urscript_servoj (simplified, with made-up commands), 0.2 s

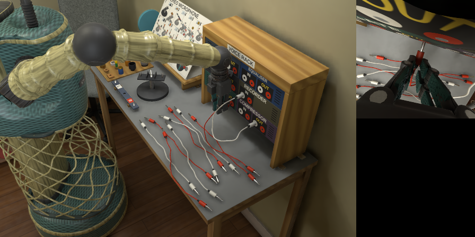R joints 129 22 42 93 -51 -59 6, 811 -87 943, 6 5 -100, 64 -77 0, 13. Torso joints 529. Camera 834 -1209 1827, -13 75 -65, 99 15 -3
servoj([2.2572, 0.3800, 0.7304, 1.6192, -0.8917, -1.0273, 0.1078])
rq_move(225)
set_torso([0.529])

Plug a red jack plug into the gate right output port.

servoj([2.2659, 0.4284, 0.7327, 1.6815, -0.9549, -0.8736, 0.1468])
rq_move(255)
